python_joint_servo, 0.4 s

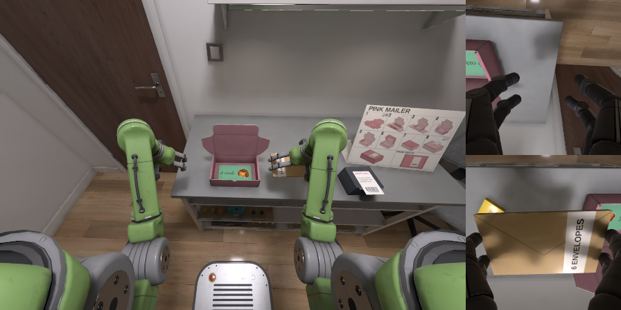R joints 8 -32 91 75 64 -149 -35, 484 -242 162, 34 0 -94, 0 100 0, 126, tips 18 -88 137, 18 89 137, -18 89 137, -18 -88 137. L joints 9 -34 93 72 62 -146 -38, 486 247 161, 34 0 -94, 0 100 0, 77, tips 18 51 148, 18 -42 147, -18 -42 147, -18 42 147. Torso joints 630. Base. Head 0 50. Camera 109 0 673, 64 0 -77, 0 -100 0
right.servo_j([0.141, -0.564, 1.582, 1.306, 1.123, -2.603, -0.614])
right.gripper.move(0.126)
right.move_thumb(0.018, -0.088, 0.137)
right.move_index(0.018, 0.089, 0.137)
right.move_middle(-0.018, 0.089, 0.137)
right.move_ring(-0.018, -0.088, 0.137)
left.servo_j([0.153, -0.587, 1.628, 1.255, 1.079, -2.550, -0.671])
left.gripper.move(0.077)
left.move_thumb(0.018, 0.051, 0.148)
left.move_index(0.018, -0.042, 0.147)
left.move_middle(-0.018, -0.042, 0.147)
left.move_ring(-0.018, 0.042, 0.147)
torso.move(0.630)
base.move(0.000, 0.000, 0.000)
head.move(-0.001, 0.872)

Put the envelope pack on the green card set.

right.servo_j([-0.092, -0.472, 1.623, 1.075, 1.041, -2.602, -0.414])
right.move_thumb(0.018, -0.076, 0.143)
right.move_index(0.018, 0.070, 0.145)
right.move_middle(-0.018, 0.063, 0.147)
right.move_ring(-0.018, -0.063, 0.147)
left.servo_j([0.152, -0.585, 1.628, 1.254, 1.078, -2.550, -0.670])
left.gripper.move(0.083)
left.move_thumb(0.018, 0.049, 0.147)
left.move_index(0.018, -0.049, 0.147)
left.move_middle(-0.018, -0.049, 0.147)
left.move_ring(-0.018, 0.050, 0.147)
